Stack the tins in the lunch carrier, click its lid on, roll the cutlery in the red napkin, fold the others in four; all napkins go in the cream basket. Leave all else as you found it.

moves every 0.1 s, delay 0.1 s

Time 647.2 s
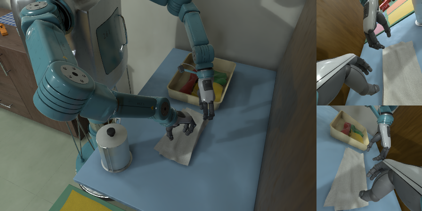C544 R515672391500600500585501553047t515516624i521578625m504578625e452580342 L542672418505600496485504599045t515483625i521423626m504423626e520600509

R492497510500484500500t500498500i500502500m500502500e516480509 L493497495500515499500t500501500i500499500m500499500
R493497508500487500500t500498500i500502500e516480510 L494497496500512500500t500503500i500497500m500497500
R496498505500491500500e511484508 L496498498500509500500
R498499503e508491505
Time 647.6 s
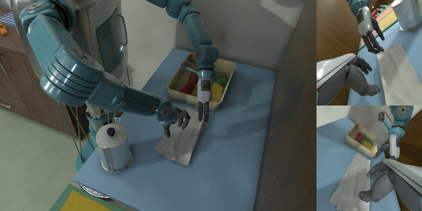C544 R512671395500600500571500570051t515514624i521580625m504580625e457573345 L539671416505600496505504600050t515486625i522421626m504421626e518602507

Re503497502
hold
hold
R498501498500499501500
R497502497500498502500e496505497
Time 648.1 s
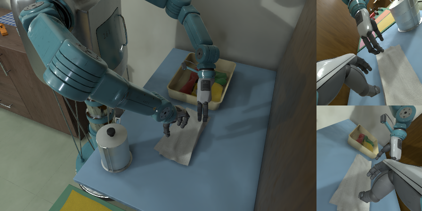C544 R512671396500600500570500571052t515513624i521580625m504580625e459570346 L539671416505600496507504600052t515487625i522420626m504419626e518602506

R496504496500497504500
R493505492501495506500
R490506488502494507500e477530488
R489507486502493508500
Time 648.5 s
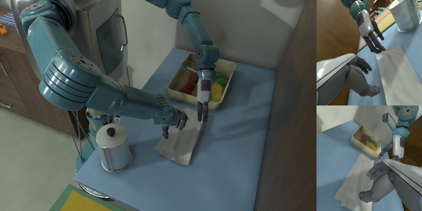C544 R509672393493600500566504575052t515513624i521580625m504580625e452579342 L539671416505600496507504600052t515487625i522420626m504419626e518602506

R489508487502493509500 L500500500500501500500
R489508488502493509500
R489507488501493509500
R489507487501493509500
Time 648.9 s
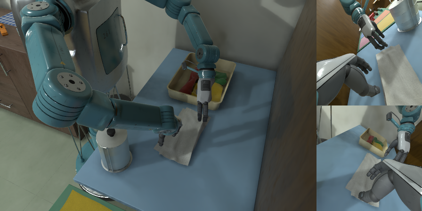C544 R504676387480598502556510582052t515513624i521580625m504580625e450585342 L539671416505600496508504600052t515487625i522420626m504419626e518602506

R489508488501493509500
R490509488502493508500
R490511489502494507500
R491514490501495506500
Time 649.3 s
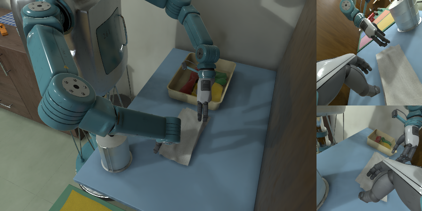C544 R499678383469595502547514587052t515513624i521580625m504580625e451588343 L539671416505600496508504600052t515487625i522420626m504419626e518602506

R493517491500496505500
R496518493
R497515495
R498511497
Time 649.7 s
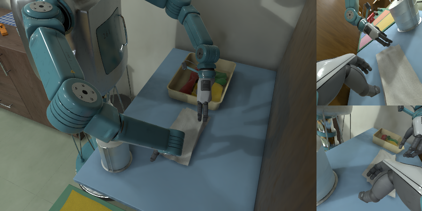C544 R496686379462593501541516590052t515513624i521580625m504580625e453594345 L539671416505600496508504600052t515487625i522420626m504419626e518602506

R500505499500500500500
R500502500
hold
hold
